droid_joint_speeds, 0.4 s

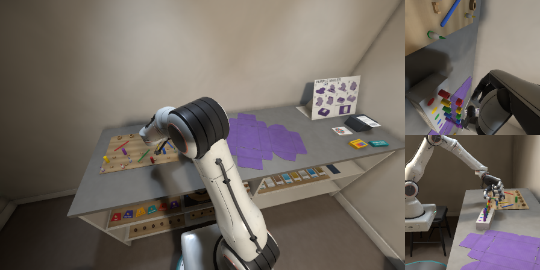R joints -27 28 105 -97 91 25, 591 -3 933, -26 -87 -42, 97 -24 -11, 7, tips 25 46 154, 25 87 156, 9 62 106, -14 57 94, -30 55 84. Torso joints 448. Base. Camera 22 137 1519, 70 -17 -69, -24 -97 0

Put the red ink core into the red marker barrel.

[-0.04, 0.13, -0.57, 0.77, -0.32, -0.48, 0.95, 0.000, 0.000, 0.000, 0.000, 0.000, 0.000, 0.000, 0.000, 0.000, 0.000, 0.000, 0.000, 0.000, 0.000, 0.000, 0.000, 0.000, 0.000, 0.000]
